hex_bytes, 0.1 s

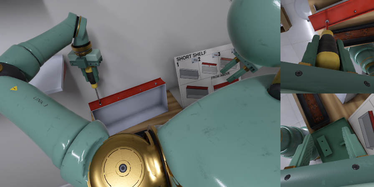R 343 428 580, -67 75 -3, -5 -1 100, 54. L -225 384 549, 0 100 0, 99 0 -13, 29. Base. Camera 1568, -5 66 75, 100 7 0

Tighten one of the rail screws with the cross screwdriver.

80080080080080080082F8018058077FE802ACCFFC800800800
